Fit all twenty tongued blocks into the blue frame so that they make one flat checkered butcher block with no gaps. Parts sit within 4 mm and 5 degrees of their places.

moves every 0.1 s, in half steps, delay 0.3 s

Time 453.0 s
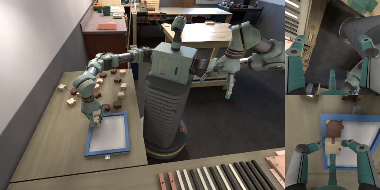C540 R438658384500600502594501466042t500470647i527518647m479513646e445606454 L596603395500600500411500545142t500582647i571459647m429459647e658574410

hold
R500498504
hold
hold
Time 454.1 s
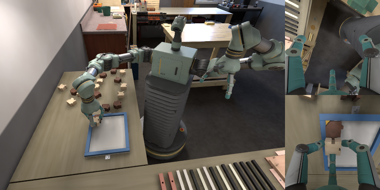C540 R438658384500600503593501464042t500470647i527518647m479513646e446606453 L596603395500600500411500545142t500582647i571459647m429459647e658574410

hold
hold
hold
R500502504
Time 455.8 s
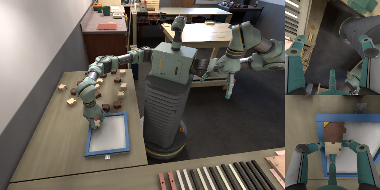C540 R438666385500600502593501464042t500470647i527518647m479512646e443612454 L596603396500600500411500545142t500582647i571459647m429459647e658574410

Rt500498500i501501500m498501500
R500490504t500497500i502501500m497501500
R500484504t500496500i503501500m496502500
R500476504t500492499i508503499m490506500
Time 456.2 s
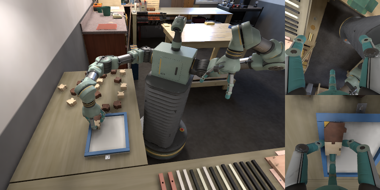C540 R438666384500600502593501464045t500469647i529519647m478513646e444611454 L596603395500600500411500545142t500582647i571459647m429459647e658574410

R500478504t500494499i506501499m491505500
R502482502i502499499
Ri499498500
hold
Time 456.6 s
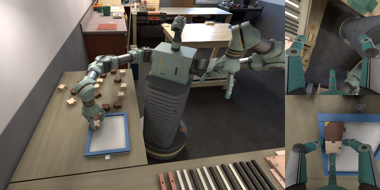C540 R438664385500600502593501464058t500462647i534521647m471517646e444610454 L596603395500600500411500545142t500582647i571459647m429459647e658574410

R500498504t500501500
hold
Rm499500500
R500496504
R500492504
R500484504
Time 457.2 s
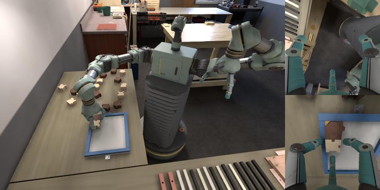C540 R438662384500600502593501464062t500461646i534520647m467519646e444609454 L596603395500600500411500545142t500582647i571459647m429459647e658574410

R502472502
R502468502
R502472502
R502482504
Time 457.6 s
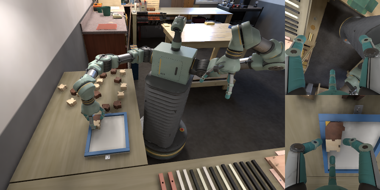C540 R438661385500600502593501464062t500461646i534520647m466519646e444609454 L596603395500600500411500545142t500582647i571459647m429459647e658574410

hold
R500496504
hold
hold
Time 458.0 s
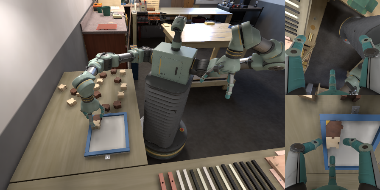C540 R438657384500600502593501464062t500461646i534520647m466519646e445606453 L596603395500600500411500545142t500582647i571459647m429459647e658574410

hold
B500500496
B501501485
B502503469
B503504454
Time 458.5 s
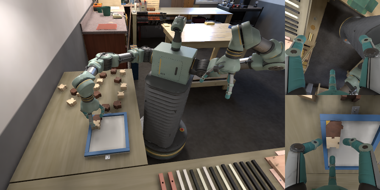C540 R438657384500600502593501464062t500461646i534520647m466519646e445606453 L596603395500600500411500545142t500582647i571459647m429459647e658574410

B504504442
B505505433
B505506428
B505506428
